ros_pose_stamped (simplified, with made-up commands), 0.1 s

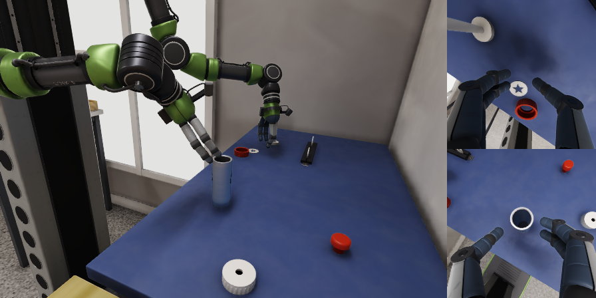R 450 38 153, 47 32 -82, 57 -82 0, 60, tips 0 -39 145, 12 38 147, -12 38 147. L 463 456 47, -9 10 -99, 61 -78 -14, 35, tips 0 27 146, 12 -26 146, -12 -25 147. Base. Camera 715 -444 366, -40 84 -37, 90 44 4
right_pose: {position: {x: 0.4495, y: 0.0378, z: 0.1529}, orientation: {x: -0.911, y: -0.284, z: -0.286, w: 0.088}}
right_gripper: {position: 0.0603}
right_thumb: {thumb_x: 0.0000, thumb_y: -0.0390, thumb_z: 0.1452}
right_index: {index_x: 0.0115, index_y: 0.0383, index_z: 0.1467}
right_middle: {middle_x: -0.0115, middle_y: 0.0383, middle_z: 0.1467}
left_pose: {position: {x: 0.4634, y: 0.4560, z: 0.0467}, orientation: {x: -0.944, y: -0.324, z: 0.028, w: 0.063}}
left_gripper: {position: 0.0350}
left_thumb: {thumb_x: 0.0000, thumb_y: 0.0266, thumb_z: 0.1457}
left_index: {index_x: 0.0115, index_y: -0.0256, index_z: 0.1463}
left_middle: {middle_x: -0.0115, middle_y: -0.0254, middle_z: 0.1465}
base: {forward: 0.0000, left: 0.0000, turn_left: 0.000}

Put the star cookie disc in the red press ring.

right_gripper: {position: 0.0607}
right_thumb: {thumb_x: 0.0000, thumb_y: -0.0396, thumb_z: 0.1449}
right_index: {index_x: 0.0115, index_y: 0.0387, index_z: 0.1468}
right_middle: {middle_x: -0.0115, middle_y: 0.0387, middle_z: 0.1468}
left_pose: {position: {x: 0.4599, y: 0.4599, z: 0.0443}, orientation: {x: -0.950, y: -0.313, z: 0.002, w: 0.001}}
left_gripper: {position: 0.0351}
left_thumb: {thumb_x: 0.0000, thumb_y: 0.0267, thumb_z: 0.1456}
left_index: {index_x: 0.0115, index_y: -0.0257, index_z: 0.1463}
left_middle: {middle_x: -0.0115, middle_y: -0.0255, middle_z: 0.1464}
base: {forward: 0.0000, left: -0.0001, turn_left: 0.000}
